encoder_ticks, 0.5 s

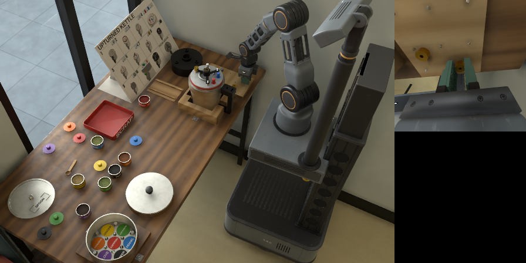R joints 32 17 134 -1 28 -32, 329 -171 36, 0 -1 -100, 0 -100 1, 18. Torso joints 432. Base. Camera -59 1211 1420, 26 -57 -78, -91 -42 0
2415,2247,3578,2038,2366,1687,18,432,0,0,2048

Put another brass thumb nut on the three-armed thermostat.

2415,2215,3577,2039,2398,1686,0,432,0,0,2048
